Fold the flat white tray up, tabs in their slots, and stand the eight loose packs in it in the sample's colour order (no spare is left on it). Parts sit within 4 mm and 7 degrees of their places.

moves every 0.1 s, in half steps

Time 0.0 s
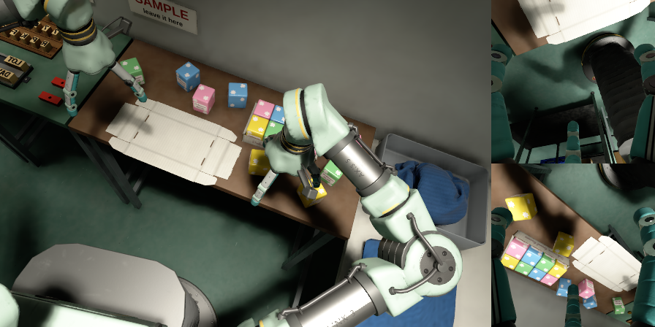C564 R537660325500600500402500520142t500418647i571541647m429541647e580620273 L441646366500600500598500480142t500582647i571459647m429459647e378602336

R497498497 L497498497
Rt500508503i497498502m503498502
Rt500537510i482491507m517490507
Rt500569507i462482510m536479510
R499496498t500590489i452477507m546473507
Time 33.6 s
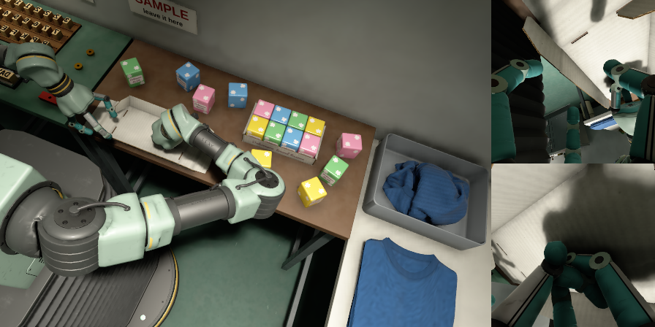C564 R458728383466589530511535407038t500530592i482488620m516475605e528667317 L419709380540591485541497591079t500548647i541476647m459476647e330670406

L504540526
Rt500470536m488528425 L510520543
Rt500470535m488527425 L517504550
L527494551
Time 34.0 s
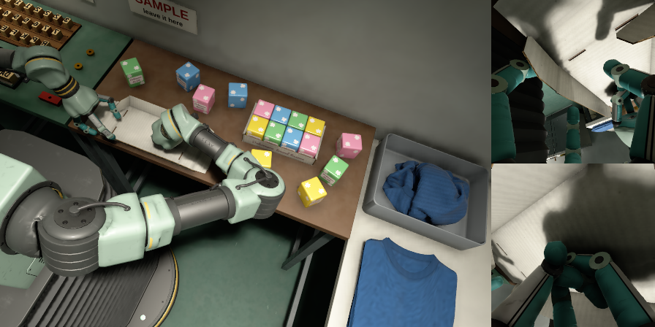C564 R458728383466589530511535407037t500529591i482488620m516475605e528667317 L420714384540590484543497590080t500548647i541476647m459476647e329672405

Rm486528424 L538490542
Rt500472536m485528424 L547490530i501501500
Rm488528425 L553490517
L557492504
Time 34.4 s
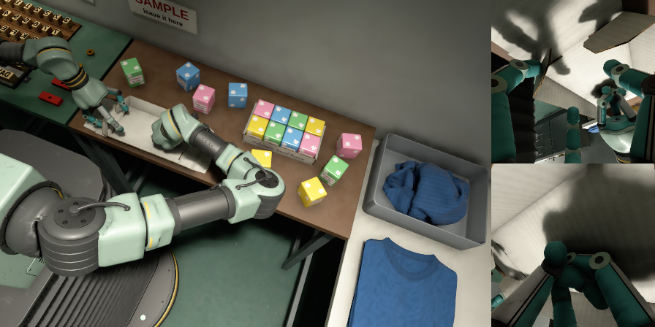C564 R458728383466589530511535407037t500528591i482488620m516475605e528667317 L426712390540590484543497590080t500548647i542476647m459476647e334670407

Rm488527425 L556496491
Rt500471536 L553500479
Rm486528424 L545502467
Rm485528424 L537504461i499500500
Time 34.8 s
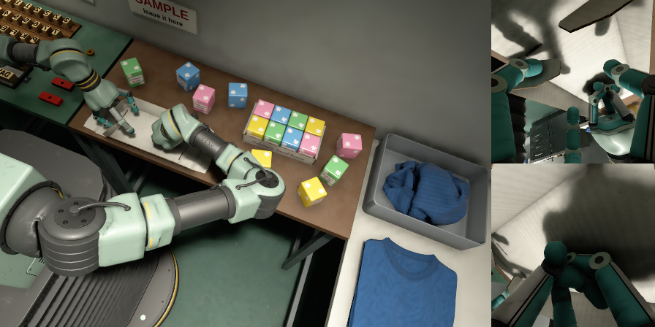C564 R458728383466589530511535407037t500529591i482488620m516475605e528667317 L433712388539591484543497590080t500548647i543476647m459476647e343671407

Rm488528425 L526504462
Rm488527425
L508502486i498500500
Rm486528424
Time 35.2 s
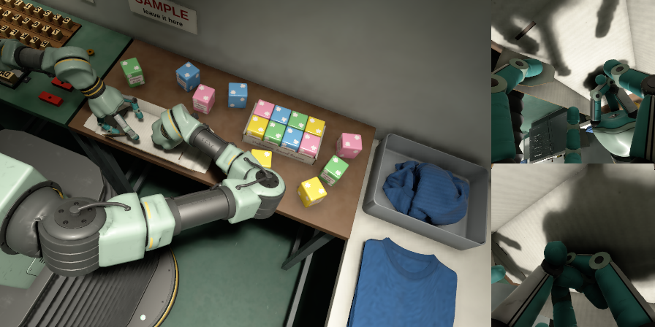C564 R458728383466589530511535407037t500529591i482488620m516475605e528667317 L437713383540591485543497590080t500548647i542476647m459476647e347672407

hold
Rm488528425
Rt500470536m488527425
hold
Rt500470535m486528424
L502500499
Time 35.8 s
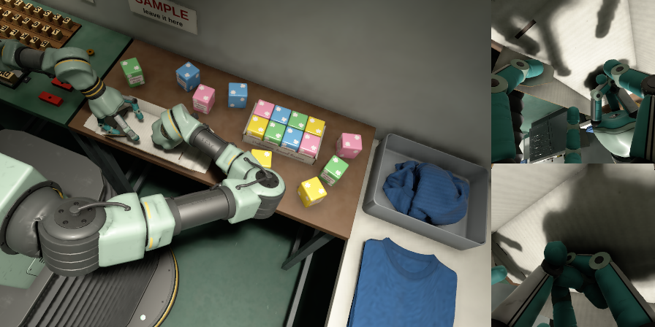C564 R458728383466589530511535407037t500529591i482488620m516475605e528667317 L437713383540591485543497590079t500548647i541476647m459476647e347672407

Rm488528425 Li500499500
Rt500472536m488527425
hold
Rm486528424
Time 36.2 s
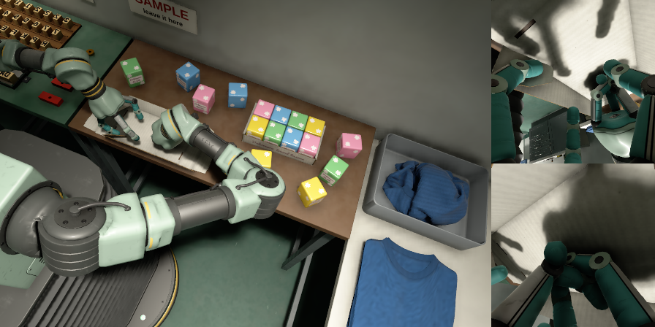C564 R458728383466589530511535407037t500528591i482488620m516475604e528667317 L437713383540591485543497590079t500548647i541476647m459476647e347672407

Rm485528424
Rm488528425
Rt500471536 L503498501
Rm488527425 L500488507
L499474513
Rm485528424 L495454515
